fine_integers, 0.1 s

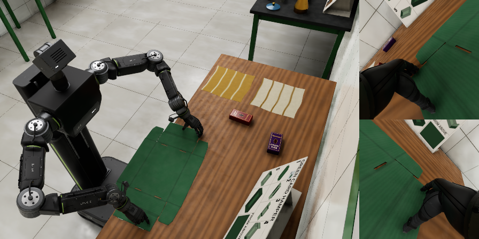R 539 -256 815, -8 1 -100, 100 -1 -8, 61, tips 13 -10 103, 13 89 104, 5 37 62, -8 34 55, -18 33 50. L 548 277 816, -9 1 -100, -100 1 9, 81, tips 13 10 103, 18 -89 104, 3 -89 105, -11 -90 102, -24 -88 86. Base. Camera 1017 -612 2075, -34 56 -75, 89 45 -7
53930,-25613,81541,-21883,-21638,788,6071,1268,-1046,10326,1265,8905,10379,495,3663,6239,-824,3377,5541,-1814,3282,4997,54774,27662,81580,21740,-21869,-992,8060,1265,1048,10325,1768,-8948,10408,314,-8865,10489,-1052,-9012,10209,-2363,-8787,8574,0,0,0

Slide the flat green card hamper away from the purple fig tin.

53220,-25629,81479,-21847,-21613,855,5981,1273,-1051,10346,1289,8793,10448,497,3664,6249,-826,3380,5546,-1797,3282,5006,54212,27723,81504,21686,-21835,-1057,8060,1263,1034,10330,1774,-8903,10426,328,-8655,10624,-1054,-9012,10209,-2365,-8787,8575,-5,1,0
